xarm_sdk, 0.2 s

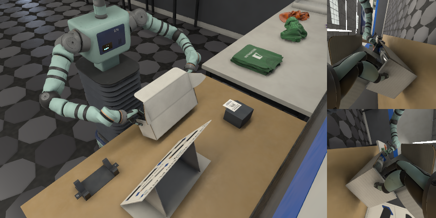R 519 -181 903, 47 36 -81, -21 93 29, 5, tips 13 29 104, 18 47 105, 4 47 105. L 506 176 903, 50 -33 -80, 15 94 -29, 5, tips 12 -30 104, 16 -48 105, 3 -49 105. Base. Camera 1113 -639 1705, -50 52 -69, 73 69 -1
right.set_servo_cartesian([518.8, -181.0, 903.3, 160.2, 31.1, -178.0])
right.set_gripper_position(57)
right.move_thumb(13.1, 28.7, 103.7)
right.move_index(18.1, 46.6, 104.6)
right.move_middle(4.1, 46.9, 104.9)
left.set_servo_cartesian([505.8, 175.7, 903.1, -159.8, 31.2, -178.0])
left.set_gripper_position(56)
left.move_thumb(12.2, -30.3, 104.2)
left.move_index(16.3, -47.9, 105.4)
left.move_middle(3.4, -48.5, 105.4)
base.move(0.0, 0.0, 0.0)

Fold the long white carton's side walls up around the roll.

right.set_servo_cartesian([533.6, -180.5, 901.7, 160.1, 22.3, -178.1])
right.set_gripper_position(0)
right.move_thumb(14.1, 41.9, 99.1)
right.move_index(16.8, 37.8, 101.4)
right.move_middle(4.2, 41.3, 102.3)
left.set_servo_cartesian([521.6, 175.7, 902.5, -159.6, 22.8, -177.9])
left.set_gripper_position(0)
left.move_thumb(14.1, -46.7, 97.7)
left.move_index(16.8, -36.3, 100.8)
left.move_middle(3.2, -43.3, 102.3)
